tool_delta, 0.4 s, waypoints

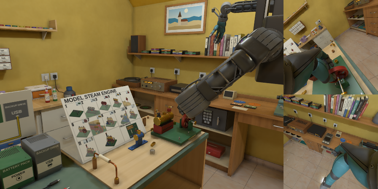R 535 -57 1550, -49 87 -2, 59 34 73, 96, tips 15 -12 123, 21 106 124, 4 106 125, -13 107 122. L 263 380 1099, -2 100 1, 76 3 -64, 24, tips 15 -27 124, 24 -67 125, 6 -66 125, -10 -40 65. Base. Camera 503, 0 24 97, 100 -1 0

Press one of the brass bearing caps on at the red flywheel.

R500500500 L500499478t500500500i500500500m500499500r500500500 B500500500
